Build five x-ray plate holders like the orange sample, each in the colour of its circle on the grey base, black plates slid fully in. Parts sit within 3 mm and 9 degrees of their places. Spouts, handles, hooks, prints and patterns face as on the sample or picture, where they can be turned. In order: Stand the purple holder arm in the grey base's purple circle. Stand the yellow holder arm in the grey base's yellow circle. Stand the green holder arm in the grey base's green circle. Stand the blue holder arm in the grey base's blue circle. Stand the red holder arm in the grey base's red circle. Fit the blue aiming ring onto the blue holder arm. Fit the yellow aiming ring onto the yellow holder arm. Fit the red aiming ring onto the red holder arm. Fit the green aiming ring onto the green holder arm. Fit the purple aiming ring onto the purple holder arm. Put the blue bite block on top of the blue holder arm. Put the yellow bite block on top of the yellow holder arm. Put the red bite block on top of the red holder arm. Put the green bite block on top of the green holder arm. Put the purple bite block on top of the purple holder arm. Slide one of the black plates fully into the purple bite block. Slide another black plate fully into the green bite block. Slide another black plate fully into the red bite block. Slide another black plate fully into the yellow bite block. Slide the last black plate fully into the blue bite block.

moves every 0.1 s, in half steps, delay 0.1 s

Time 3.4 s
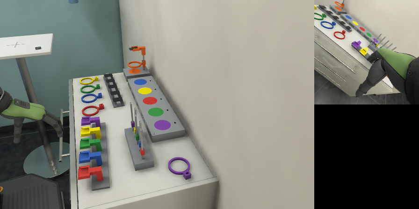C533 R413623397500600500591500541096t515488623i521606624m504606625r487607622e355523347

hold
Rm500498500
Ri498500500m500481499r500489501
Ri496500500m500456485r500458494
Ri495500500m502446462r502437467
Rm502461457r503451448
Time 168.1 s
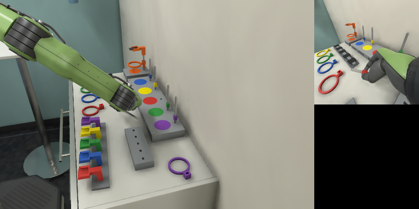C533 R467635452454579539565500576003t517534624i516560625m507545565r490542557e421553405

hold
R506494505499496491500
R514490510499490484500
R522488514498486477500
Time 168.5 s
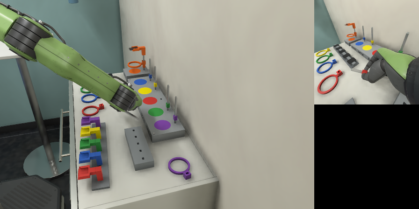C533 R468635452455581539564499577003t517534624i516560625m507545565r490542557e422552405

R526488516498482472500
R527484518498480470500
R527484518497480468500
R525484519497480468500
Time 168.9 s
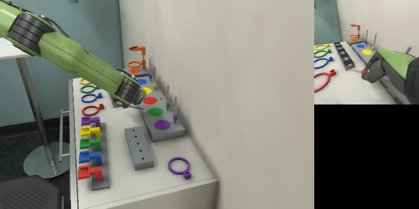C533 R475632456470590532550487585003t517534624i516560625m507545565r490542557e424549408

R524484520498480470500
R524486517498482470500
R524486517498482470500
R523486518497480468500
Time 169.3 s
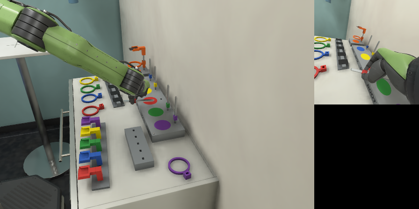C533 R480630459485595527535479591003t517534624i516560625m507545565r490542557e425548410

R520486518496480469500
R518488519497480471500
R520488518498482470500
R520488518497482468500
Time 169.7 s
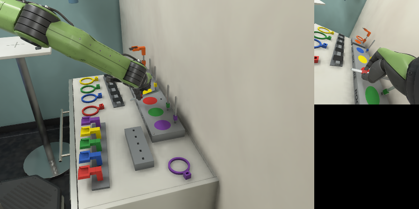C533 R486627463503597524516476596003t517534624i516560625m507545565r490542557e426546412

R519490516496480469500
R516490516496482469500
R517492517496482469500
R517492517497482468500
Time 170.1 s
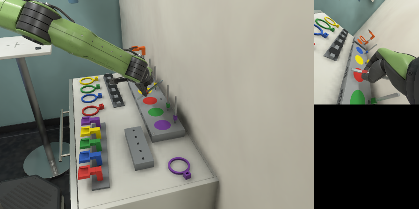C533 R491625467523595524496477597003t517534624i516560625m507545565r490542557e427545413

R516494516497482468500
R515496514494484467500
R515496514494484467500
R516496516494486467500
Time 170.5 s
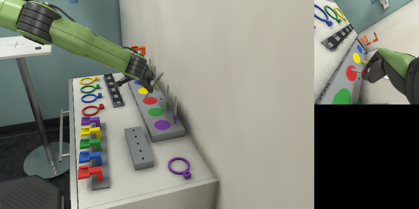C533 R495623470542587525478483596003t517534624i516560625m507545565r490542557e427545413

R513498515496488466500
R515500514496488466500
R516500513495490465500
R516504513496496466500
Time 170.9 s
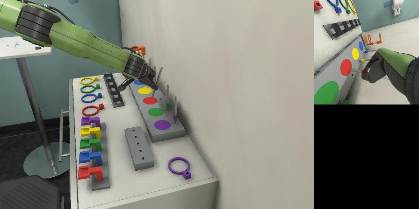C533 R499622473560575527466494594003t517534624i516560625m507545565r490542557e427546412

R516506513500502468500
R511514509504508478500
R505518504506512488500
R501514502
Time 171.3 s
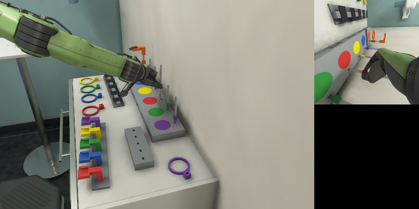C533 R503623476576560526466502594003t517534624i516560625m507545565r490542557e424553410

R500504503502502499500
hold
R500500500
hold
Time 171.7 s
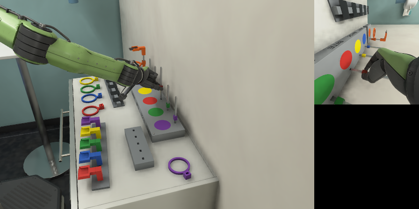C533 R503625476578558524469501595003t517534624i516560625m507545565r490542557e423557409

hold
hold
hold
R500502503502500499500
R500506503503502498500
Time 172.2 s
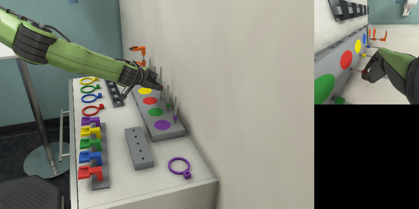C533 R503625476578558524469501595003t517534624i516560625m507545565r490542557e423557409

R501508502503504498500
R501508502502504499500
R498506501500502497500
R498504501
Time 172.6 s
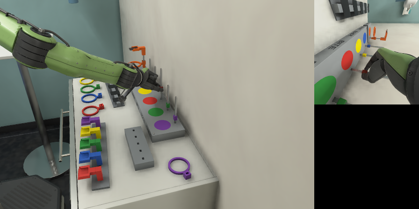C533 R504627476579557524471499596003t517534624i516560625m507545565r490542557e422560409

R499504498t502506499i500494498
Rt502505499i500495498
R502504499t503506499i501494498r500501500
Rt502507498i501492498m500500499r500501499
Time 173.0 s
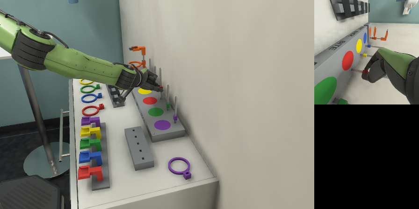C533 R503627476580556524472500596002t516535624i516560625m507545565r490542557e421561409

Rt502509497i501491497
Rt503510497i502490497m500500498
Rt503511497i502488496r500500499
hold
